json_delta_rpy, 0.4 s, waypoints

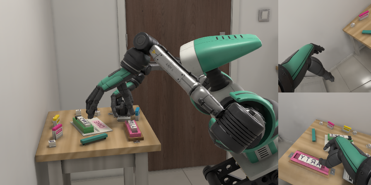R 519 -115 70, -6 46 -89, 99 12 -1, 20, tips 15 22 124, 15 72 126, 6 43 74, -10 41 66, -21 39 60. L 547 281 200, 0 1 -100, -100 1 0, 96, tips 15 12 123, 21 -106 124, 4 -106 125, -13 -107 122, -28 -104 102. Camera 508 1273 501, -4 -97 -24, -100 5 -3

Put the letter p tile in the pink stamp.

{"right": {"position": {"x": 131.7, "y": 70.4, "z": 2.2}, "rotation": {"roll": -13.3, "pitch": -1.9, "yaw": 4.8}, "thumb": {"thumb_x": 0.1, "thumb_y": -0.2, "thumb_z": 0.0}, "index": {"index_x": -0.3, "index_y": -0.1, "index_z": 0.0}, "middle": {"middle_x": -0.1, "middle_y": 0.0, "middle_z": 0.1}, "ring": {"ring_x": -0.1, "ring_y": 0.0, "ring_z": 0.0}, "little": {"little_x": -0.3, "little_y": -0.1, "little_z": 0.1}}, "left": {"position": {"x": 0.1, "y": 0.2, "z": 0.0}, "rotation": {"roll": -0.1, "pitch": 0.0, "yaw": 0.0}}}
